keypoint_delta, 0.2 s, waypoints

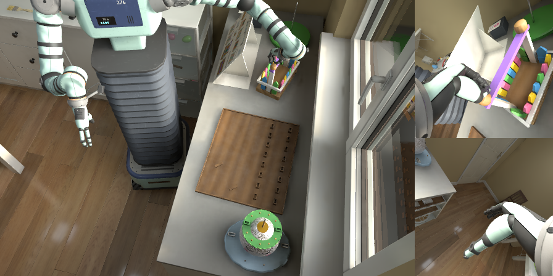R -449 1039 663, 0 100 0, 5 0 -100, 81, tips 13 -10 103, 18 89 104, 3 90 105. L 283 1200 1131, 0 100 0, 56 0 -83, 0, tips 15 -39 100, 16 -46 103, 3 -50 103. Base. Camera 1405, -2 85 52, 100 3 0

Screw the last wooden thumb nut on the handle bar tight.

R500500500t500500500 L500495498500500501500500500t500486493i500514494m501508498 B500500500
